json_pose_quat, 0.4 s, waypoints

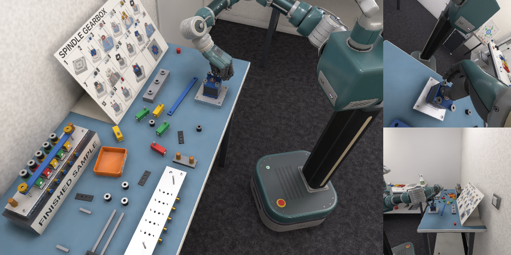R 453 -152 106, -1 1 -100, -87 49 1, 20, tips 15 29 125, 24 64 125, 6 65 125, -10 40 66, -21 40 59. Base. Camera 713 699 915, -11 -60 -79, -99 17 0
{"arm": {"position": [0.453, -0.152, 0.106], "rotation": [0.002, 0.504, -0.864, -0.008], "gripper": 0.020, "thumb": [0.015, 0.029, 0.125], "index": [0.024, 0.064, 0.125], "middle": [0.006, 0.065, 0.125], "ring": [-0.010, 0.040, 0.066], "little": [-0.021, 0.040, 0.059]}, "base": [0.000, 0.000, 0.000]}

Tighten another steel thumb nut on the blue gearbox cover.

{"arm": {"position": [0.453, -0.153, 0.105], "rotation": [0.003, 0.502, -0.865, -0.006], "gripper": 0.008, "thumb": [0.015, 0.036, 0.125], "index": [0.024, 0.059, 0.125], "middle": [0.006, 0.058, 0.125], "ring": [-0.010, 0.040, 0.065], "little": [-0.021, 0.039, 0.059]}}
